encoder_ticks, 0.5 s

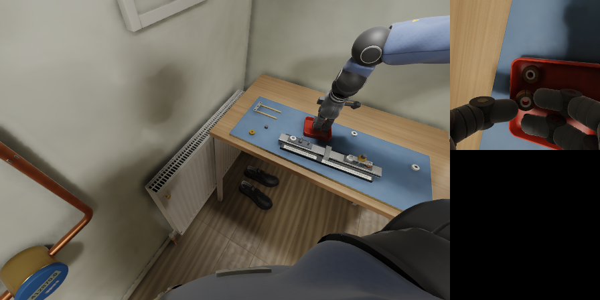R joints -33 109 20 126 -64 -17 -12, 616 -561 47, 30 -20 -93, -78 51 -36, 9, tips 0 -19 159, 15 18 161, -15 7 159. Torso joints 536. Base. Camera 139 -16 607, 60 -17 -78, -26 -96 1
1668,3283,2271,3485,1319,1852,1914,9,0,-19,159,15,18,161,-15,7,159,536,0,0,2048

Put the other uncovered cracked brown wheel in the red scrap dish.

1648,3283,2267,3483,1338,1836,1910,0,0,-17,158,15,15,159,-15,7,159,537,0,0,2048
